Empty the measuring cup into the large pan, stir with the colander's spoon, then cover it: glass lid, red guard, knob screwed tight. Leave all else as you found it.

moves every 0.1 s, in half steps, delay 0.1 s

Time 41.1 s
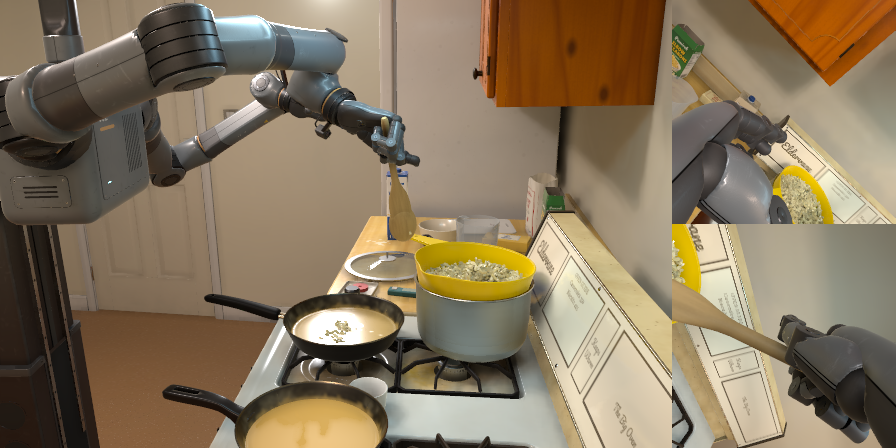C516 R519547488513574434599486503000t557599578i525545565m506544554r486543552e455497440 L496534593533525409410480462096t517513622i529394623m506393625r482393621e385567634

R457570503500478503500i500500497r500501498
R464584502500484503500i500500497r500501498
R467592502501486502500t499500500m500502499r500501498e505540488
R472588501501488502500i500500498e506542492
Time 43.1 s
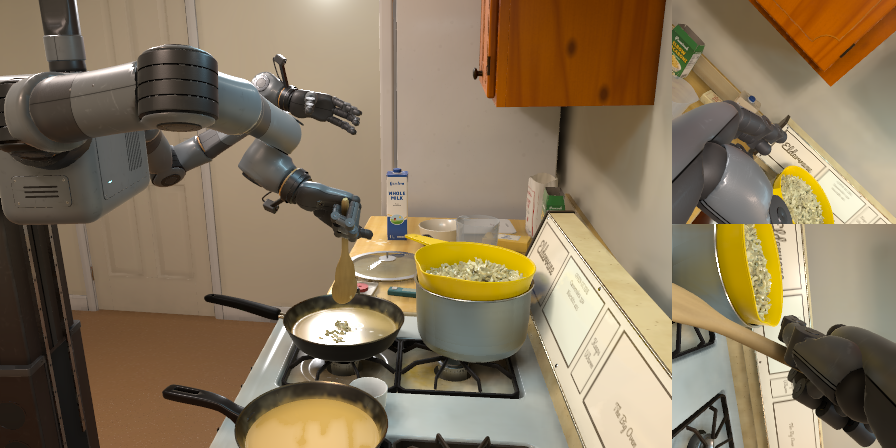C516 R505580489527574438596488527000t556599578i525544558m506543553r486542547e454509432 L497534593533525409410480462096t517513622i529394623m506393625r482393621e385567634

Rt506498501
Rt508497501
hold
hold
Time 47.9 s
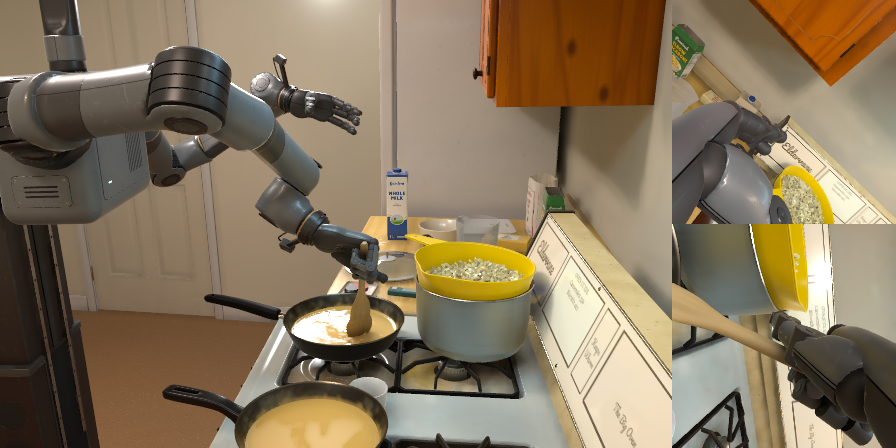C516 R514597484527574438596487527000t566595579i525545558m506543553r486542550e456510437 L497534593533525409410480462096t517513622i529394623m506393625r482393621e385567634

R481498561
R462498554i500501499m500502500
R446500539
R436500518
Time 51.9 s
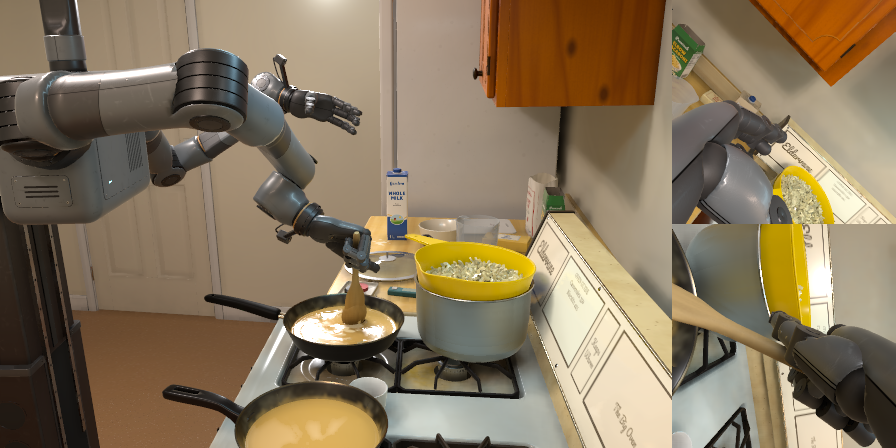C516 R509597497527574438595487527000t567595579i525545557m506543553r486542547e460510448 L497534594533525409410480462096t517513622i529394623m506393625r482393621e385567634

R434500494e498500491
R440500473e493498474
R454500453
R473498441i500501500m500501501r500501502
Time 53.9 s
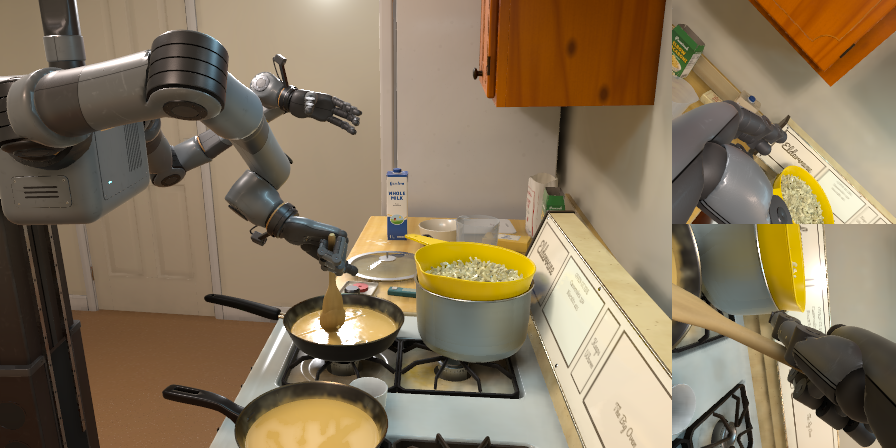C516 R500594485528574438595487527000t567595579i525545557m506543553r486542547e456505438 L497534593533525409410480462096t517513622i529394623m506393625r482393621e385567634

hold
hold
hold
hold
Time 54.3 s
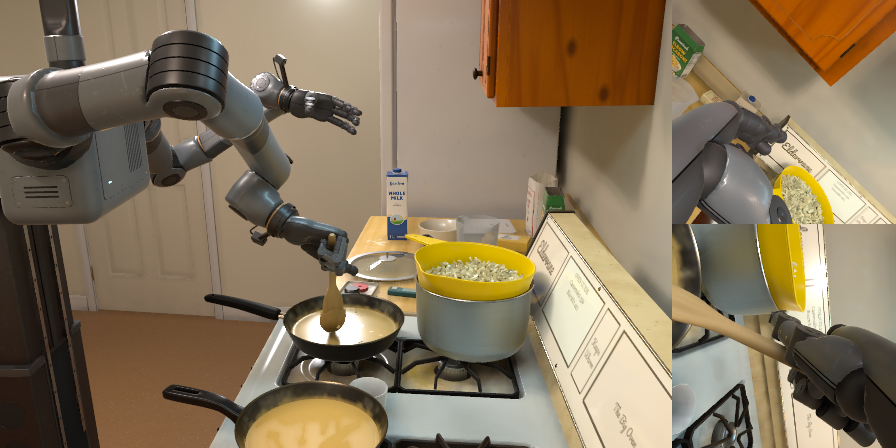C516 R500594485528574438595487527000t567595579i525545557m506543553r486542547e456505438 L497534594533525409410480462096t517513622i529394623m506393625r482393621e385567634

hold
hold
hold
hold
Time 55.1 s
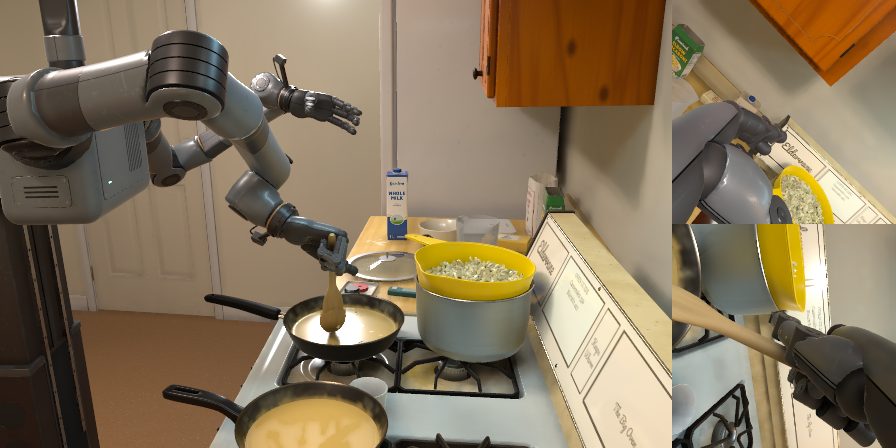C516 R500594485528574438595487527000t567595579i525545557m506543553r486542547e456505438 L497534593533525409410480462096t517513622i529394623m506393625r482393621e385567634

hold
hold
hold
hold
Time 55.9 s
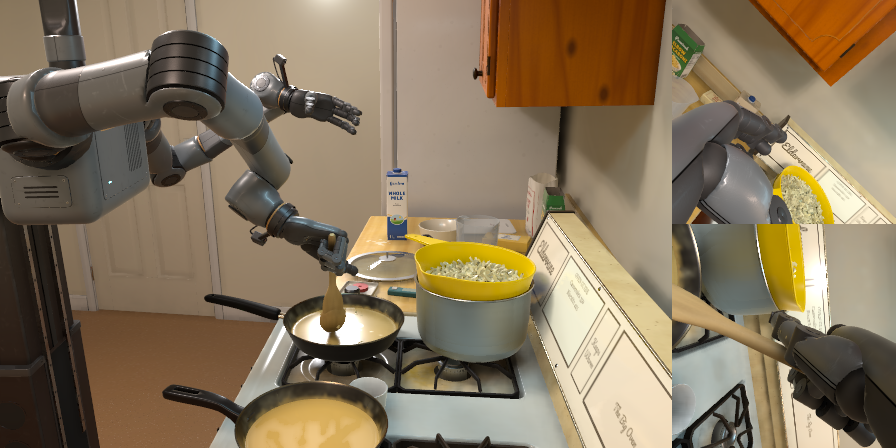C516 R500594485528574438595487527000t567595579i525545557m506543553r486542547e456505438 L497534593533525409410480462096t517513622i529394623m506393625r482393621e385567634

hold
hold
hold
hold
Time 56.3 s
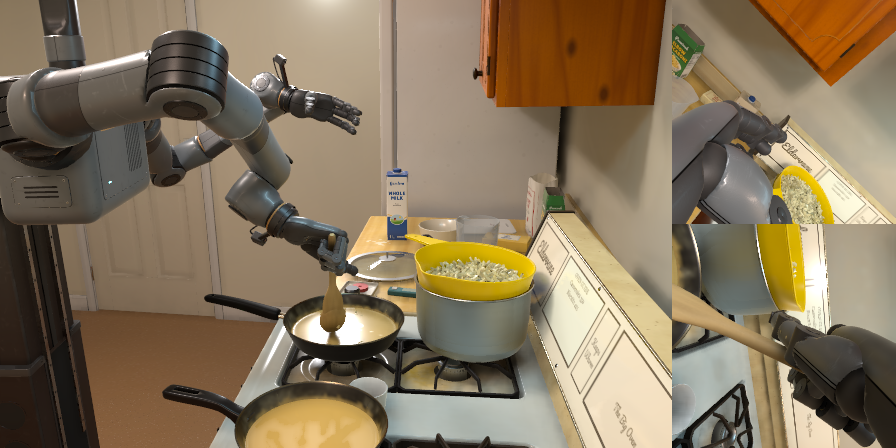C516 R500594485528574438595487527000t567595579i525545557m506543553r486542547e456505438 L497534593533525409410480462096t517513622i529394623m506393625r482393621e385567634

hold
hold
hold
hold
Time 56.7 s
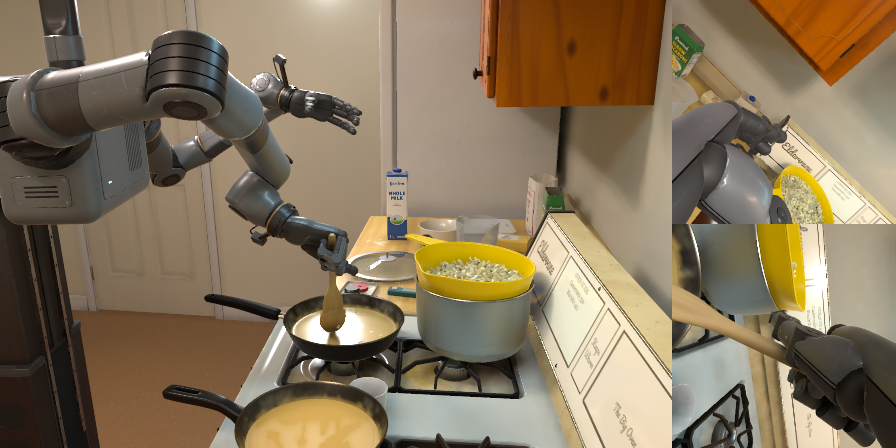C516 R500594485528574438595487527000t567595579i525545557m506543553r486542547e456505438 L497534593533525409410480462096t517513622i529394623m506393625r482393621e385567634

hold
hold
hold
hold
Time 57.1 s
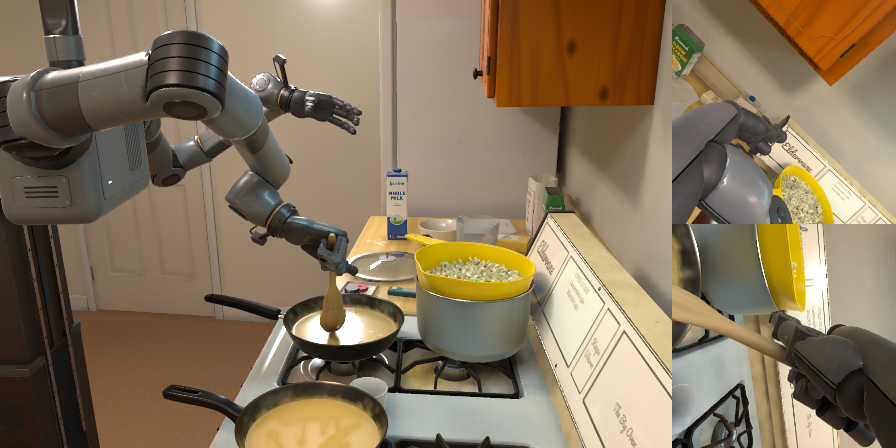C516 R500594485528574438595487527000t567595579i525545557m506543553r486542547e456505438 L497534593533525409410480462096t517513622i529394623m506393625r482393621e385567634

hold
hold
hold
hold
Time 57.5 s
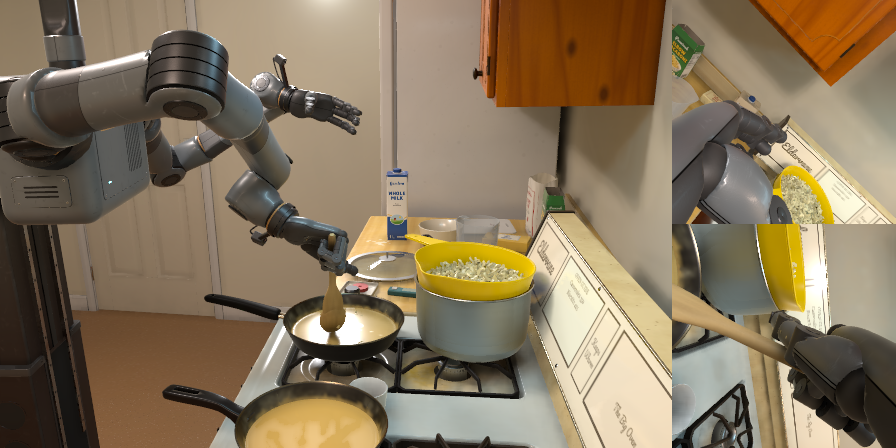C516 R500594485528574438595487527000t567595579i525545557m506543553r486542547e456505438 L497534593533525409410480462096t517513622i529394623m506393625r482393621e385567634

hold
R509510474
R522518452
R550516457
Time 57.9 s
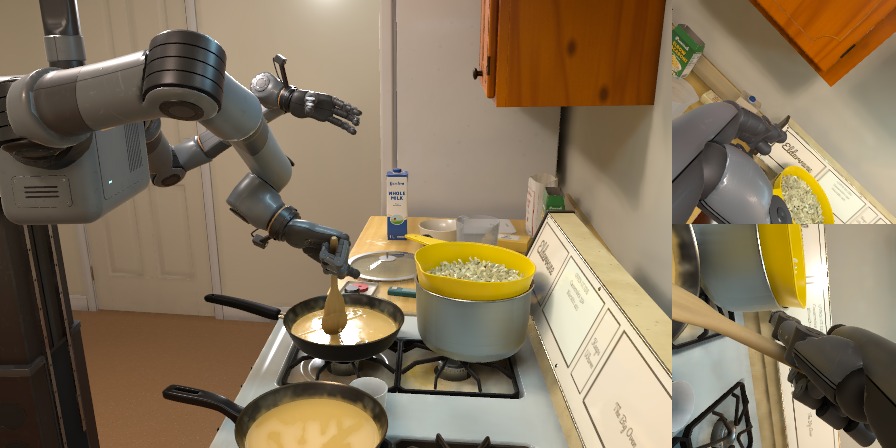C516 R501595481528574438595487527000t567595579i525545557m506543553r486542547e455505436 L497534594533524409410480462096t517513622i529394623m506393625r482393621e385567634

R575512480
R573506526i500501500m500501501r500501502
R554502572
R517498596r500501501
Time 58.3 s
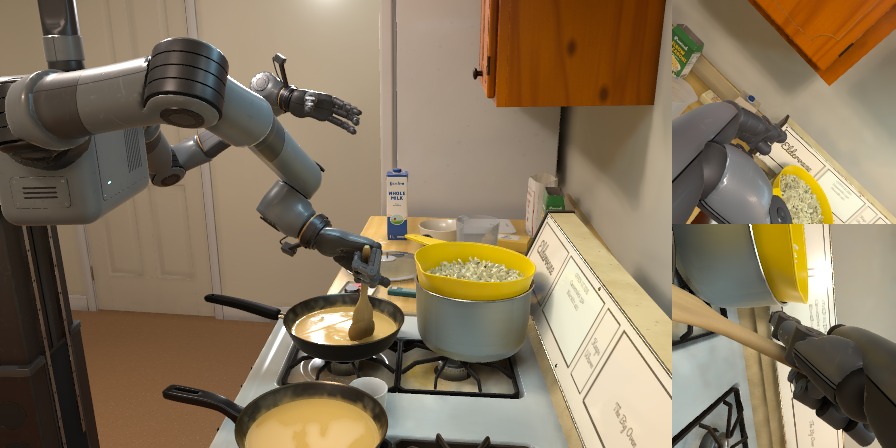C516 R515597481527574438595487527000t567595579i525544557m506543553r486542548e456507437 L497534593533525409410481462096t517513622i529394623m506393625r482393621e385567634

R480498596r500501501
R444496575i500502499m500503500r500501498
R418496549r500501497e508510530
R407498512i500501500m500501501r500501501
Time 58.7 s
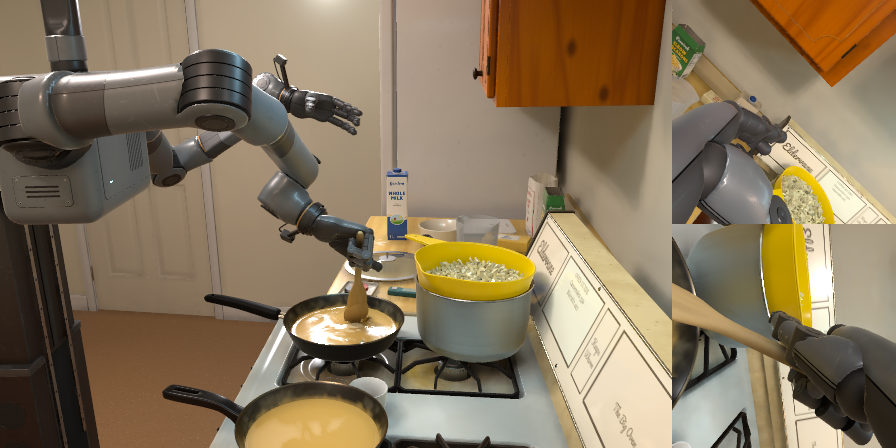C516 R509597500527574438595487527000t567595579i525545557m506544553r486542549e461511451 L497534594533524409410480462096t517513622i529394623m506393625r482393621e385567634

R407500478r500501501
R426500445
R449500420r500501501
R483500407
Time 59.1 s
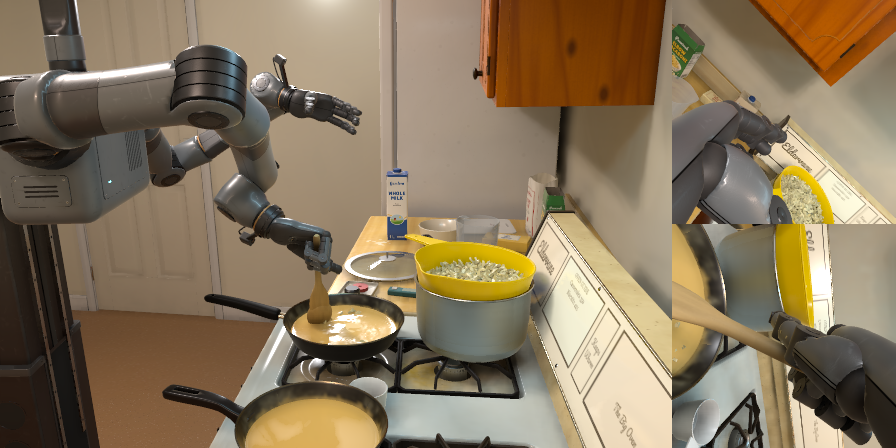C516 R491597494528574439595487528000t567595579i525545558m506543554r486542550e460509448 L497534594533524409410480462096t517513622i529394623m506393625r482393621e385567634

R517502406i500502498m500502499r500501498
R552502423i500501500m500501500r500501500e470484441
R579500448e479494460
R592500484i500501500
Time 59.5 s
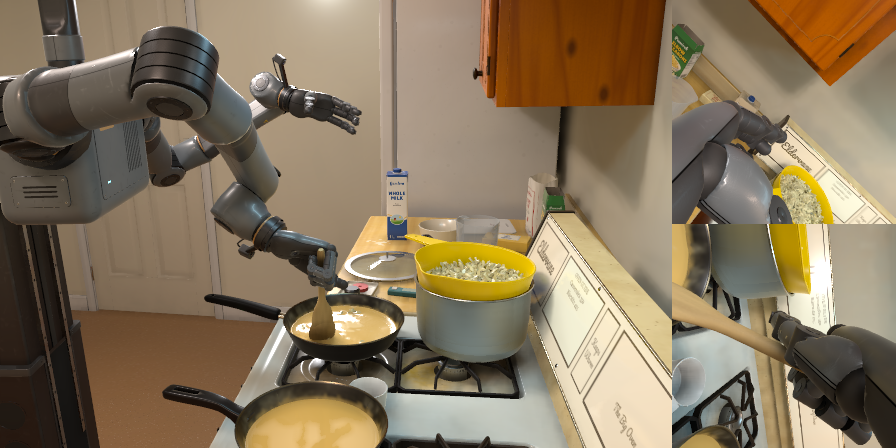C516 R497597475528574438595487527000t567595579i525545558m506544554r486542551e454504433 L496534593533525409410481462096t517513622i529394623m506393625r482393621e385567634

R592500521
R575500556i500502498m500502499r500501497
R552498582m500503499r500501495
R516498592
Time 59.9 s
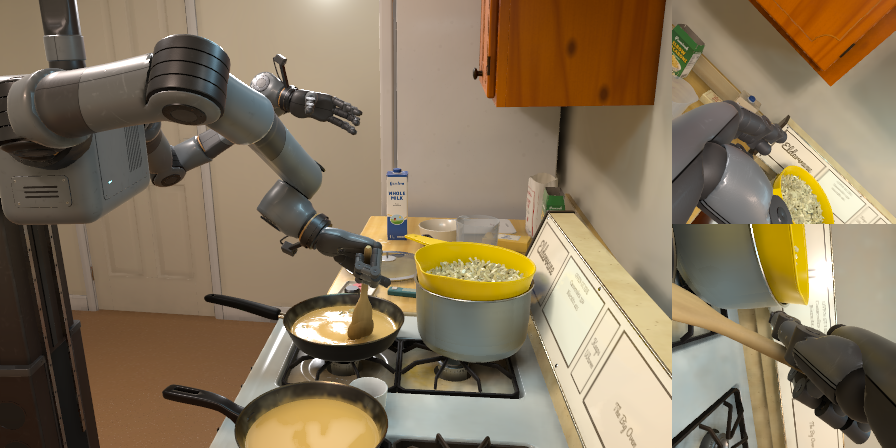C516 R515597482527574438595488527000t567595579i525545557m506544554r486542550e456506437 L497534593533525409410480462096t517513622i529394623m506393625r482393621e385567634

R481498591
R445498574
R420498551i500501499m500502500
R408498516
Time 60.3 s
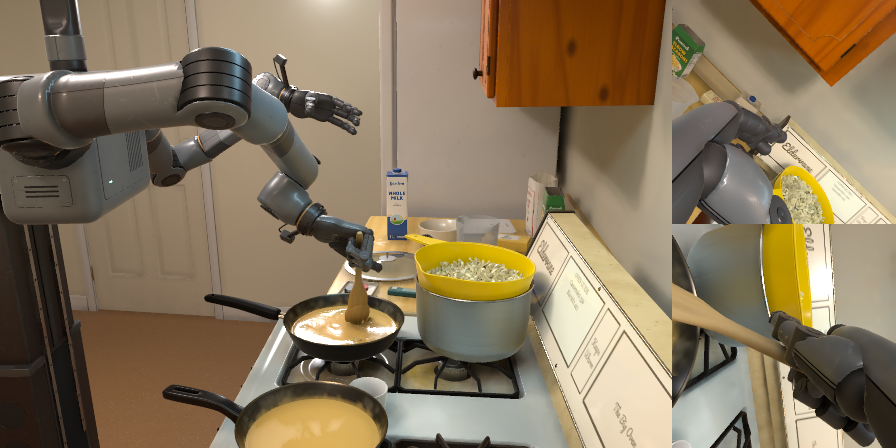C516 R509597500527574438595487527000t567595579i525545557m506544553r486542548e461510451 L497534594533525409410480462096t517513622i529394623m506393625r482393621e385567634

R408498479i500501500m500501501r500501501
R425500444m500501500
R448500418e482486439
R483500407m500501500
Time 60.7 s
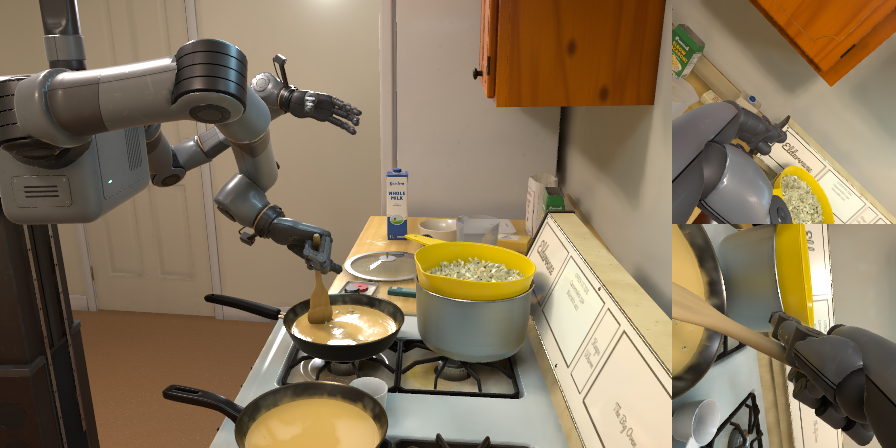C516 R491597494528574439595487528000t567595579i525545558m506543553r486542549e460508449 L497534594533524409410480462096t517513622i529394623m506393625r482393621e385567634

R517502406i500502498m500503499r500501497
R552502423i500501498m500502499
R577500449i500501500m500501501r500501501
R592500487i500501500m500501500r500501501
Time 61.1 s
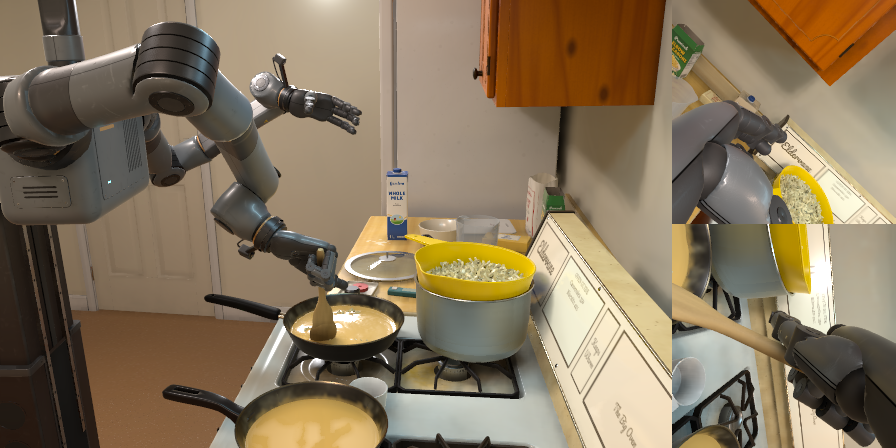C516 R497597475528574439595487527000t567595579i525545557m506543553r486542548e454503434 L497534593533525409410481462096t517513622i529394623m506393625r482393621e385567634

R592500521
R577500555m500501500r500501500
R552498579i500502499m500503500r500502497
R516498592
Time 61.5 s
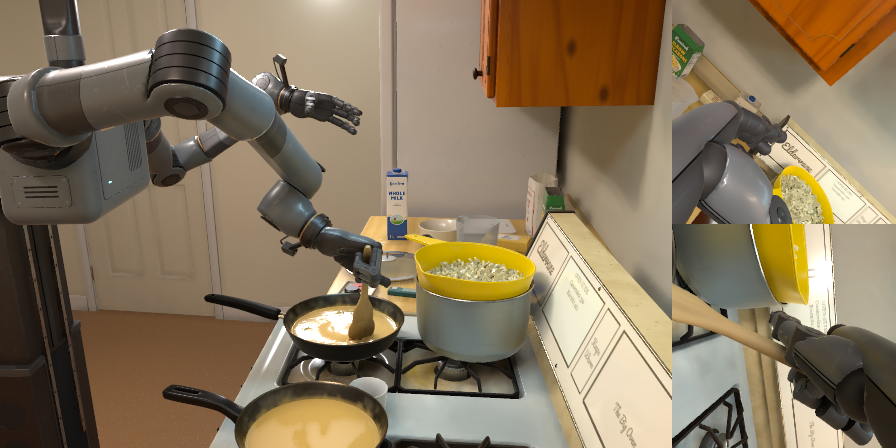C516 R516597482527574438595488527000t567595579i525545557m506543553r486542550e456505439 L497534593533525409410480462096t517513622i529394623m506393625r482393621e385567634

R481498594r500501497
R445498577
R420498551i500501499m500502500
R408498513i500501500m500501501r500501501e501502504
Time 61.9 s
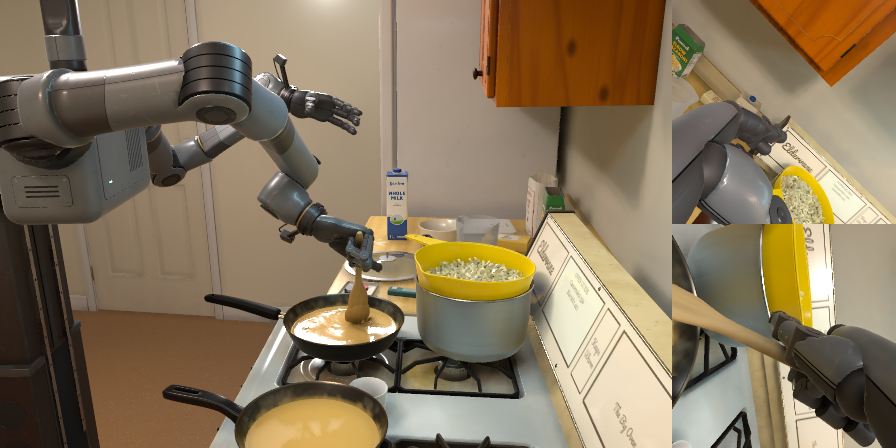C516 R509597500527574438595487527000t567595579i525545557m506544553r486542548e461508453 L497534594533525409410480462096t517513622i529394623m506393625r482393621e385567634

R408498479
R425500444
R448500418r500501501
R483500407
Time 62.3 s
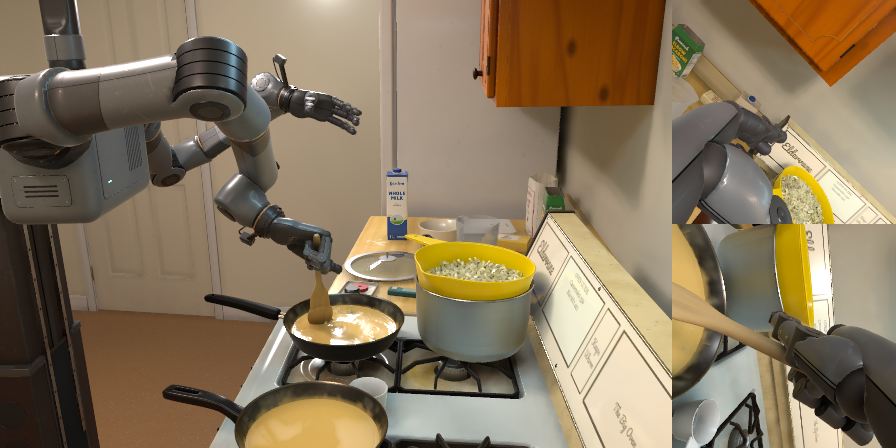C516 R491597494528574439595487528000t567595579i525545558m506543554r486542549e460507450 L497534594533524409410480462096t517513622i529394623m506393625r482393621e384567634

R518502408i500502498m500502499r500501497
R554502424
R577500449i500501499
R590500485i500501500m500501501r500501501
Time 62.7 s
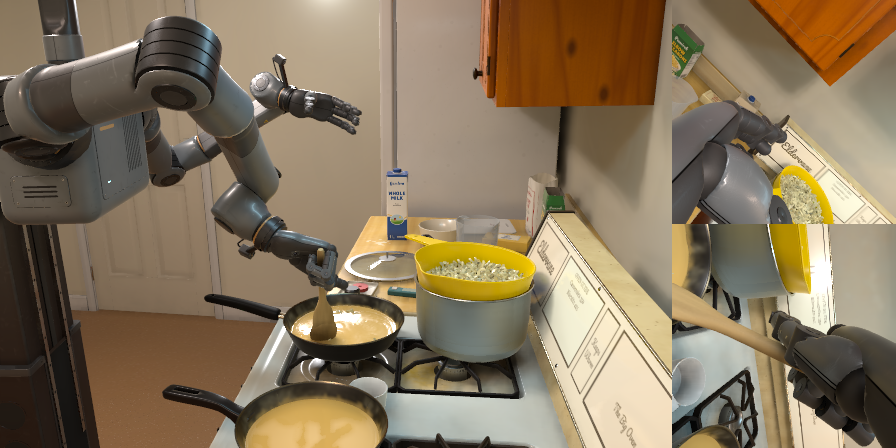C516 R498597475528574439595487527000t567595579i525545557m506543553r486542548e454502436 L497534593533525409410480462096t517513622i529394623m506393625r482393621e385567634

R594500519m500501500
R577500555r500501501
R551498580m500501500
R515498593i500502499m500503499r500502497
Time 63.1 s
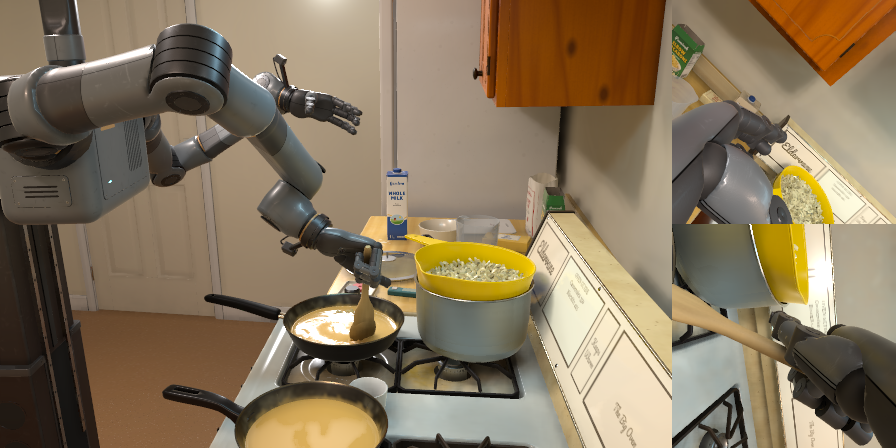C516 R516597482527574438595488527000t567595579i525545557m506543553r486542549e457503440 L497534593533525409410480462096t517513622i529394623m506393625r482393621e385567634

R481498594e520524560
R446498576i500501499r500501497
R420498551m500502500
R407498515
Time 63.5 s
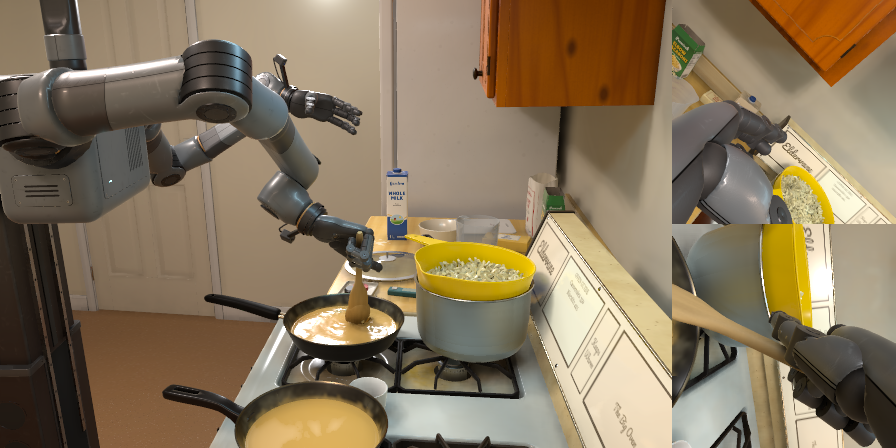C516 R509597500527574438595487527000t567595579i525545557m506544553r486542547e461508453 L497534594533525409410480462096t517513622i529394623m506393625r482393621e384567634

R408500479i500501500m500501501r500501502
R425500444
R448500418m500501500r500501501
R483500407m500501500r500501500
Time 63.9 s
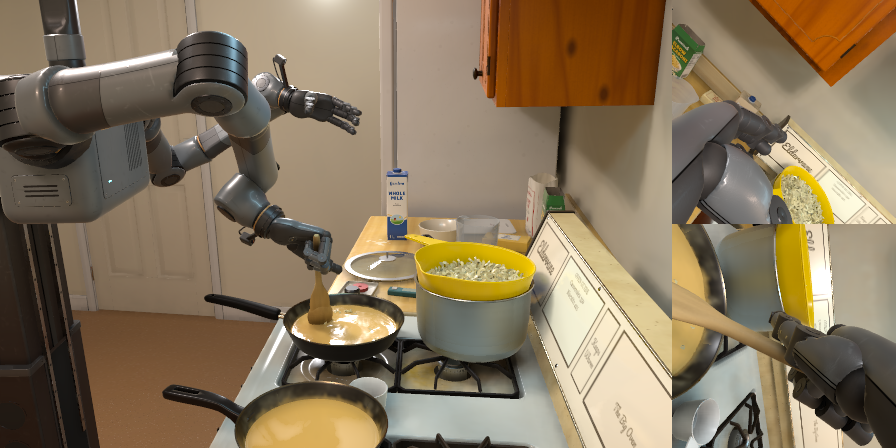C516 R491597494528574439595487528000t567595579i525545558m506543553r486542549e460505451 L497534594533524409410480462096t517513622i529394623m506393625r482393621e384567634

R517500406i500502498m500502499r500501498e470480426
R552502423r500501497
R579502448i500501500m500501501r500501501
R593500485i500501500m500501500r500501501
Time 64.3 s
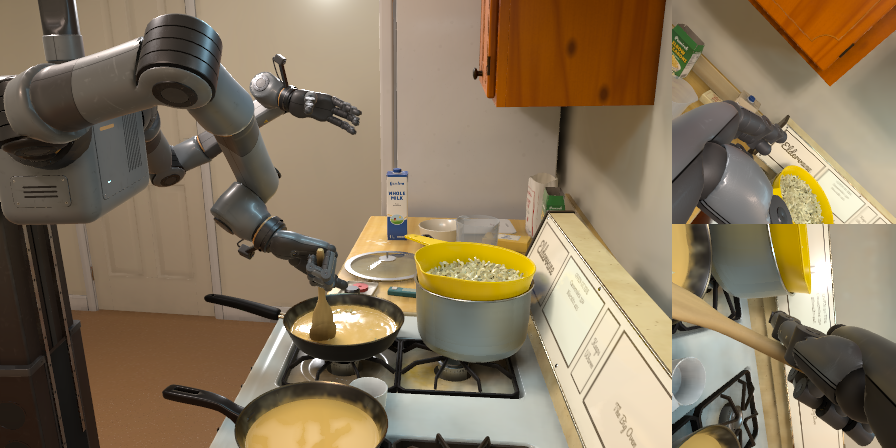C516 R497597475528574439595487527000t567595579i525545557m506543553r486542548e454501437 L497534593533525409410480462096t517513622i529394623m506393625r482393621e385567634

R593498522
R575498556m500501500r500501500
R551500580i500502499m500503500r500501498
R515500593r500501496
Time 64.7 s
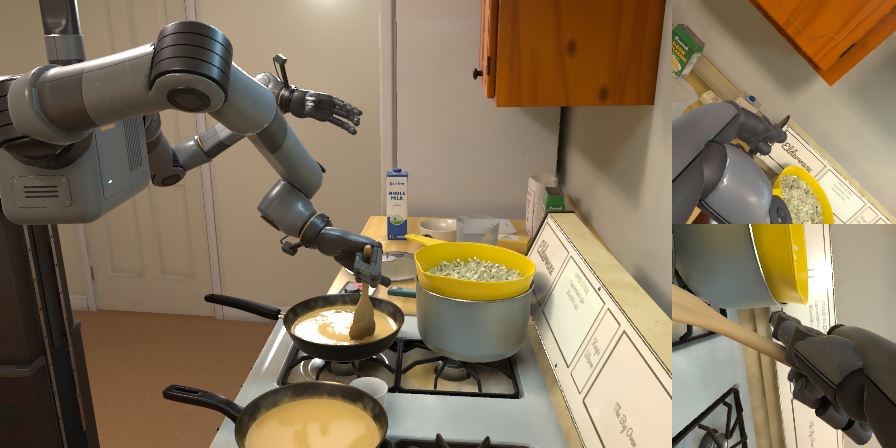C516 R516597482527574438595487527000t567595579i525545557m506543553r486542550e457503441 L497534593533525409410480462096t517513622i529394623m506393625r482393621e385567634

R479498592
R445496574t498501500
R421498550t496501500i500501499m500502499
R410498515
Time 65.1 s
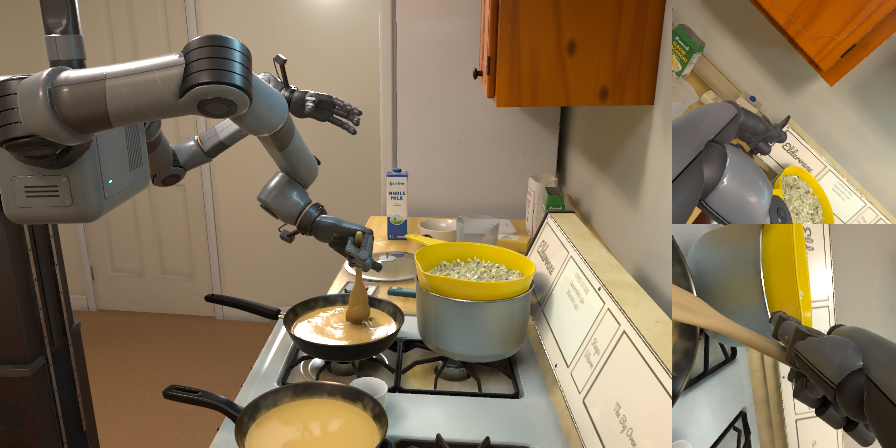C516 R509597500527574438595487527000t566596579i525545557m506544553r486542547e461506454 L497534594533525409410480462096t517513622i529394623m506393625r482393621e384567634

R406498481t497501499i500501500m500501501r500501502
R423500445m500501500e491488463
R448502418r500501501e484486439
R484502405m500501500r500501501
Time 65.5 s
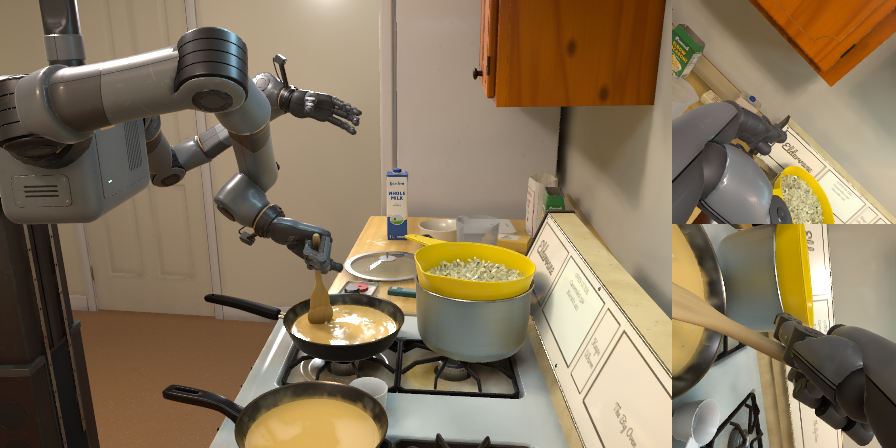C516 R491597494528574439595487528000t562597578i525545558m506543553r486542549e460504452 L497534594533524409410480462096t517513622i529394623m506393625r482393621e384567634

R512500410i500501498m500502500r500501498
R514500443r500501497
Ri500501500m500501501r500501501
Rr500500501
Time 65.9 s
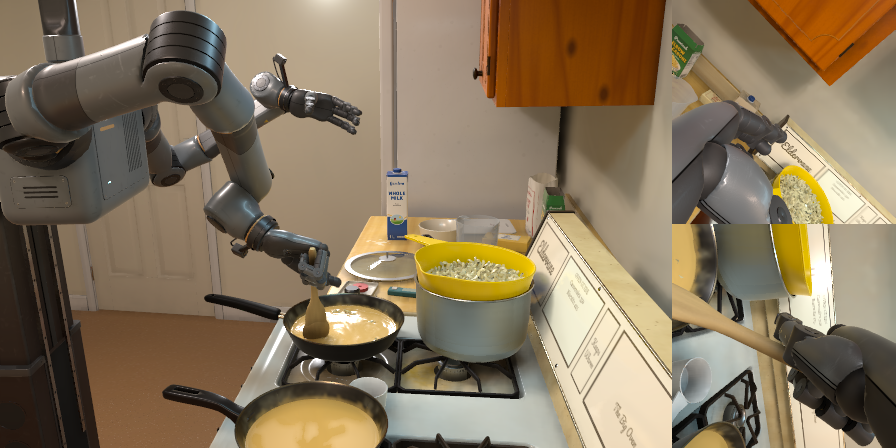C516 R492597478528574439595487527000t562597578i525545557m506543553r486542548e455500439 L497534593533525409410480462096t517513622i529394623m506393625r482393621e385567634

Ri500501499m500501500r500501500
Rm500502499r500501497
hold
R500500497
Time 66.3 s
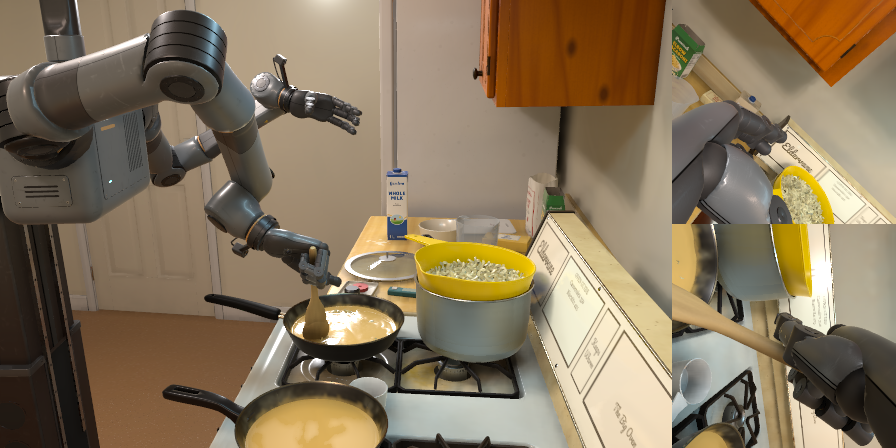C516 R492597479528574438595487527000t562597578i525545557m506543553r486542548e455500439 L497534594533524409410480462096t517513622i529394623m506393625r482393621e385567634

R500500497
hold
hold
hold
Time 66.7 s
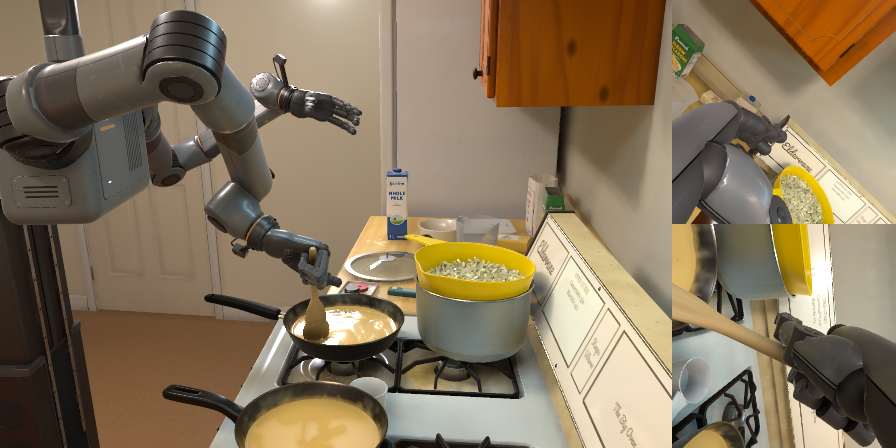C516 R492597478528574438595487527000t562597578i525545557m506543553r486542548e455500439 L497534593533525409410480462096t517513622i529394623m506393625r482393621e385567634

hold
hold
hold
hold
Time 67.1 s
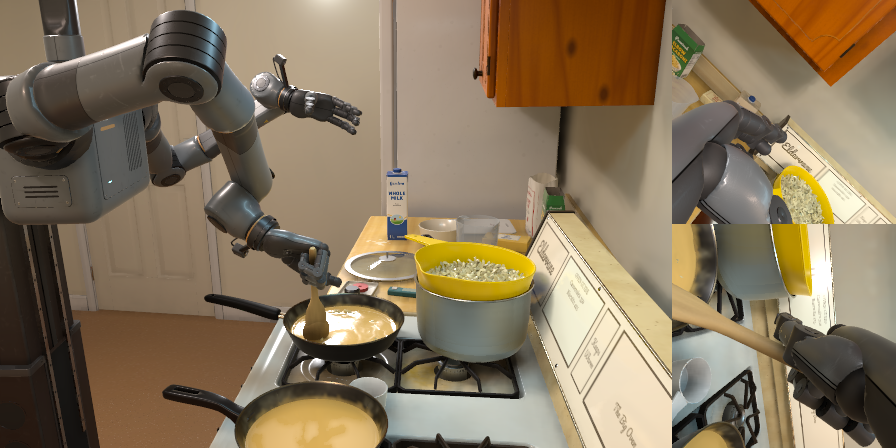C516 R492597478528574438595487527000t562597578i525545557m506543553r486542548e455500439 L497534593533525409410480462096t517513622i529394623m506393625r482393621e385567634

hold
hold
hold
hold
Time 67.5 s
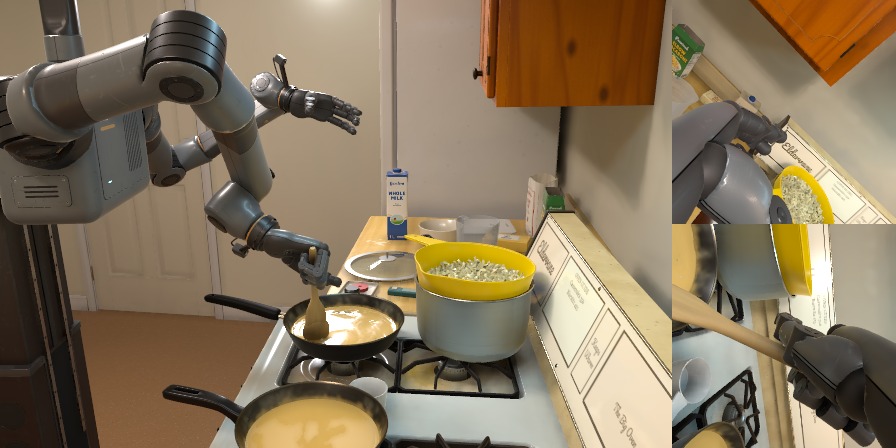C516 R492597479528574438595487527000t562597578i525545557m506543553r486542548e455500439 L497534594533525409410480462096t517513622i529394623m506393625r482393621e385567634

hold
hold
hold
hold
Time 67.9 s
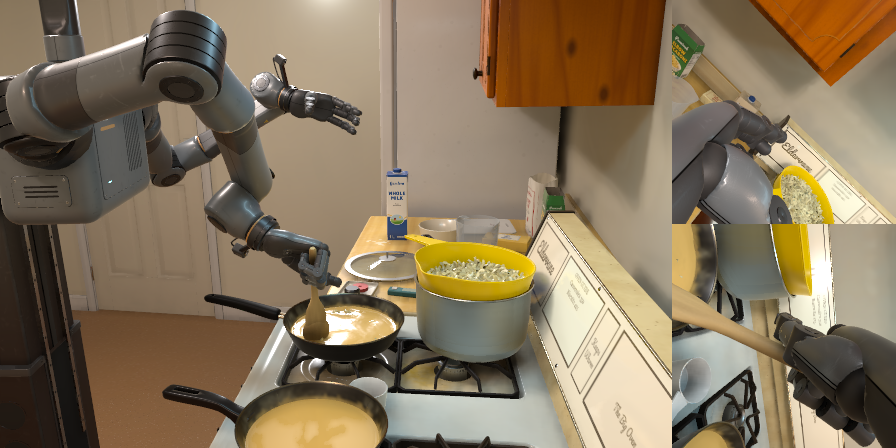C516 R492597478528574438595487527000t562597578i525545557m506543553r486542548e455500439 L497534593533525409410480462096t517513622i529394623m506393625r482393621e385567634

hold
hold
hold
hold
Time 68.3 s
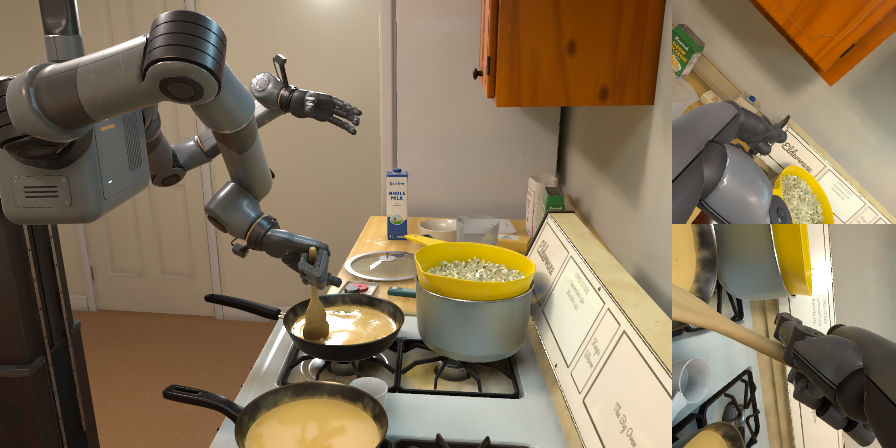C516 R492597478528574438595487527000t562597578i525545557m506543553r486542548e455500439 L497534593533525409410480462096t517513622i529394623m506393625r482393621e385567634

hold
hold
hold
hold
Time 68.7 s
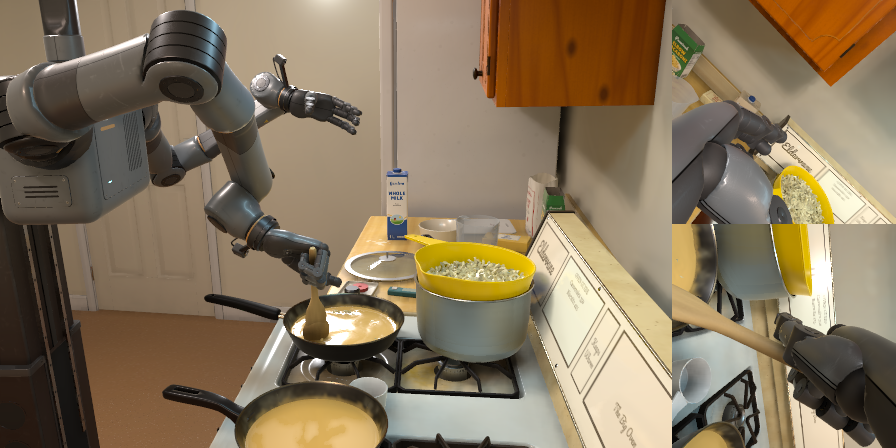C516 R492597479528574438595487527000t562597578i525545557m506543553r486542548e455500439 L497534593533525409410480462096t517513622i529394623m506393625r482393621e385567634

hold
hold
hold
hold
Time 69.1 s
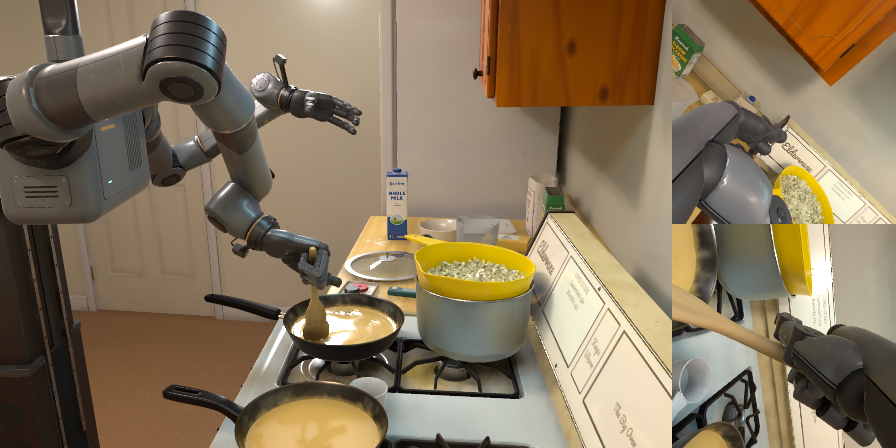C516 R492597478528574438595487527000t562597578i525545557m506543553r486542548e455500439 L497534593533525409410480462096t517513622i529394623m506393625r482393621e385567634

hold
hold
hold
hold
